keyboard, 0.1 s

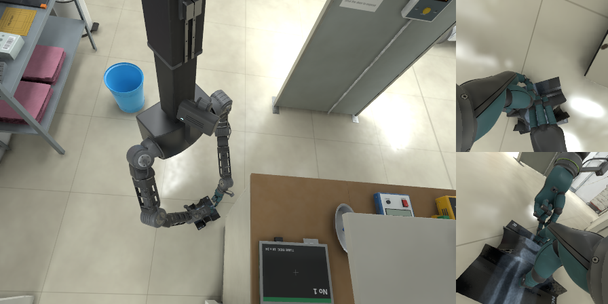R 110 1894 401, 1 100 2, 85 -2 52, 79, tips 15 0 124, 21 93 126, 4 93 125, -13 94 122. L 165 1844 436, -57 43 -70, -26 -90 -34, 0, tips 33 -78 94, 29 -110 121, 6 -40 64, -10 -37 59. Base. Camera 1910, 13 90 42, 99 -15 0

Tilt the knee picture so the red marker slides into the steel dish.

R> a1 x16 ring 0 -2 0 L> a2 s1
